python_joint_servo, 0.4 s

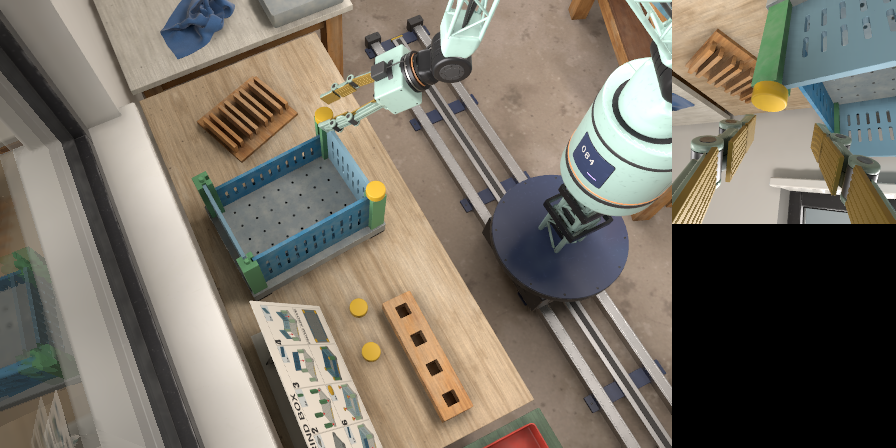R joints 26 36 137 3 -45 0, 732 -348 291, 69 -36 -62, 47 88 0, 70. Torso joints 221. Camera 1059 443 1545, -15 -37 -92, -90 43 -3
arm.servo_j([0.445, 0.636, 2.393, 0.046, -0.784, -0.004])
arm.gripper.move(0.070)
torso.move(0.221)

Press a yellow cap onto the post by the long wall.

arm.servo_j([0.250, 0.593, 2.442, 0.252, -0.798, -0.036])
